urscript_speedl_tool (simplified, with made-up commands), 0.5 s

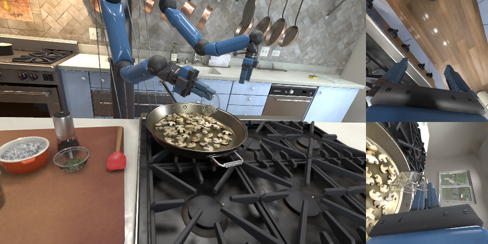R 114 198 601, 86 24 -46, 24 -97 -7, 9. L 386 246 1071, 0 100 0, 57 0 82, 94. Camera 422, 5 46 89, 99 -11 0

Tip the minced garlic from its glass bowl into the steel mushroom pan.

right: speedl(in_tool([-0.037, -0.017, -0.002, -0.18, 0.28, 1.00]), a=5)
right: rq_move(238)
left: speedl(in_tool([0.000, 0.000, 0.000, 0.00, 0.00, 0.00]), a=5)
left: rq_move(0)
